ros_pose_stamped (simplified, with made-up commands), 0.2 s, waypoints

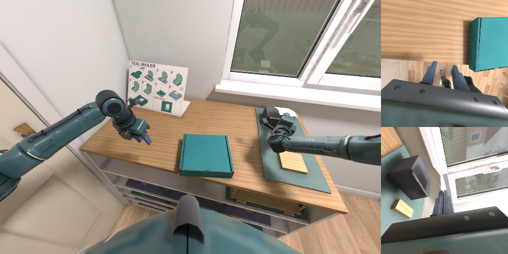R 631 -476 1002, 81 -59 1, -1 1 100, 0. L 485 181 1002, 18 -19 -96, -36 -93 12, 36. Base. Camera 112 -1 1421, 73 -1 -68, -1 -100 0
right_pose: {position: {x: 0.6314, y: -0.4760, z: 1.0022}, orientation: {x: 0.625, y: 0.321, z: 0.321, w: 0.635}}
right_gripper: {position: 0.0003}
left_pose: {position: {x: 0.4849, y: 0.1812, z: 1.0016}, orientation: {x: 0.975, y: -0.177, z: 0.107, w: 0.078}}
left_gripper: {position: 0.0362}
base: {forward: 0.0000, left: 0.0000, turn_left: 0.000}

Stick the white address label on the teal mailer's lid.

right_pose: {position: {x: 0.6177, y: -0.4638, z: 1.0178}, orientation: {x: 0.625, y: 0.321, z: 0.321, w: 0.635}}
right_gripper: {position: 0.0004}
left_pose: {position: {x: 0.4859, y: 0.1746, z: 1.0015}, orientation: {x: 0.976, y: -0.175, z: 0.105, w: 0.079}}
base: {forward: 0.0000, left: -0.0001, turn_left: 0.000}
